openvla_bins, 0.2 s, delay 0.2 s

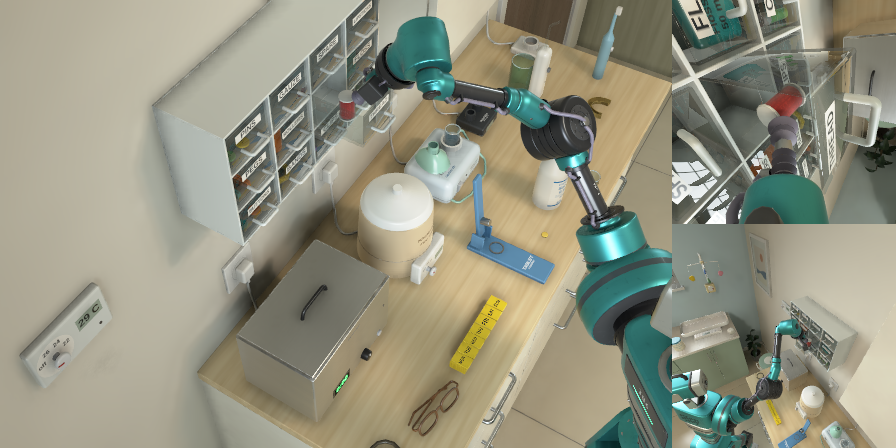R 36 -203 1297, -49 28 83, 71 68 19, 40. Camera 1466, -3 -62 -78

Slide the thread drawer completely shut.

126 127 129 128 128 128 255
